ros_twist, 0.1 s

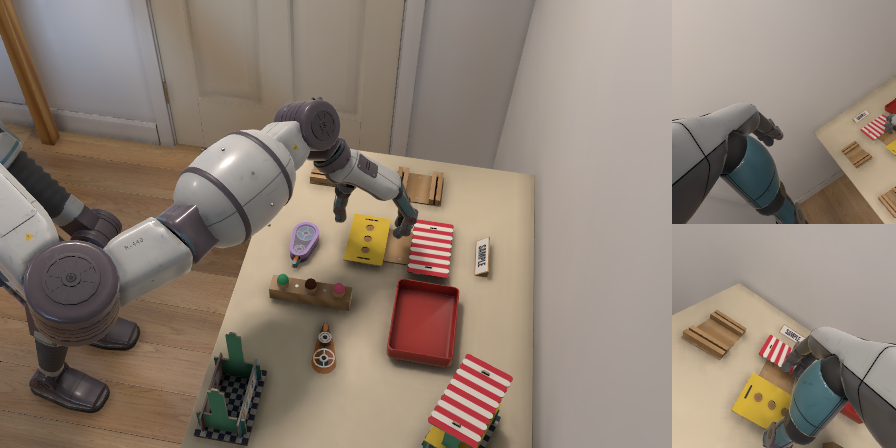R 795 -1 869, -1 0 -100, 100 7 -1, 88, tips 21 3 154, 30 112 155, 5 112 155. L 706 333 1263, 0 0 -100, -100 0 0, 119, tips 22 14 152, 30 -130 154, 6 -130 154. Base. Camera 940 -887 1885, -15 64 -76, 97 25 2

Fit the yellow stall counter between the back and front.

right_twist: {linear: {x: -0.002, y: -0.001, z: -0.012}, angular: {x: 0.00, y: 0.00, z: 0.00}}
right_gripper: {position: 0.088}
right_thumb: {thumb_x: 0.000, thumb_y: 0.000, thumb_z: 0.000}
right_index: {index_x: 0.000, index_y: 0.000, index_z: 0.000}
right_middle: {middle_x: 0.000, middle_y: 0.000, middle_z: 0.000}
left_twist: {linear: {x: 0.000, y: 0.000, z: 0.000}, angular: {x: 0.00, y: 0.00, z: 0.00}}
left_gripper: {position: 0.119}
left_thumb: {thumb_x: 0.000, thumb_y: 0.000, thumb_z: 0.000}
left_index: {index_x: 0.000, index_y: 0.000, index_z: 0.000}
left_middle: {middle_x: 0.000, middle_y: 0.000, middle_z: 0.000}
cmd_vel: {linear: {x: 0.000, y: 0.000}, angular: {z: 0.00}}
